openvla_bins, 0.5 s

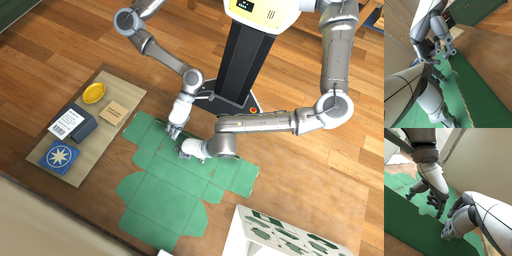R -56 23 1027, -16 59 79, -41 69 -60, 0, tips 19 43 116, 18 71 124, 7 46 80, -11 44 71. L -11 107 1044, -12 49 87, 93 35 -7, 72, tips 9 10 132, 16 -108 135, 6 -47 80, -11 -44 71. Base. Camera 989, 9 -46 -88

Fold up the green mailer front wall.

115 141 132 128 128 128 88 126 115 129 127 130 128 128 129 128 128 128 128 128 128 128 128 128 128 141 128 128 128 128 128 128 128 128 128 128 128 128 128 128 128
